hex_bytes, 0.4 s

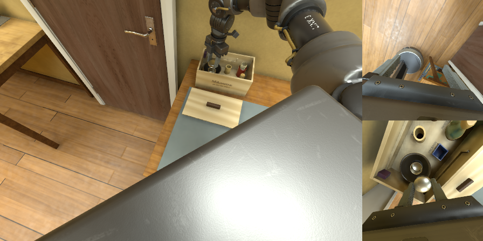R 158 600 650, -1 100 -1, 54 0 -84, 42. L -502 421 64, 0 100 0, 5 0 100, 110. Base. Head -30 62. Camera 739, 0 88 47, 100 0 0

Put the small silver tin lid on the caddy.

90575D9D37FC800824B48800800800800800800000800800800800800
